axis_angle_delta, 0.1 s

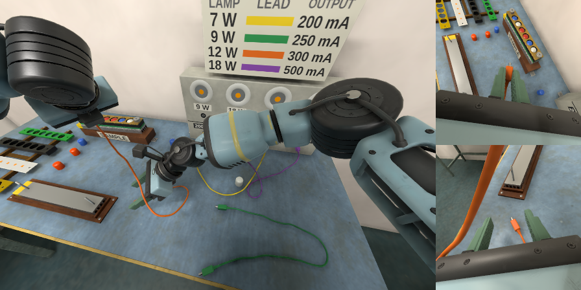R 404 233 62, -24 78 -58, 96 29 -1, 58. L 506 305 255, 49 53 -69, 73 -68 0, 12. Base. Head 0 46. Camera 212 0 459, 70 0 -72, 0 -100 0

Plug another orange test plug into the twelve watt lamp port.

right position: 0.5 0.4 -0.1; rotation: -0.62 -0.25 0.74 8.0
left position: 0.0 0.0 0.0; gripper: 0.0
base: 0.0 0.0 0.0
